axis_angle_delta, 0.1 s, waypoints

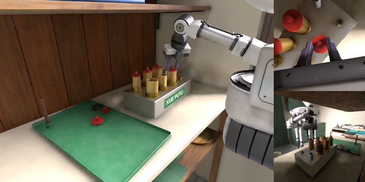R 736 -290 184, 39 -19 -90, -42 -91 1, 33. Base. Camera 154 345 420, 75 -53 -40, -59 -81 -3

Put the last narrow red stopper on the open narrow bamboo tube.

position: 0.0 0.2 1.8; rotation: 0.95 -0.06 -0.31 0.5
base: 0.0 0.0 0.0
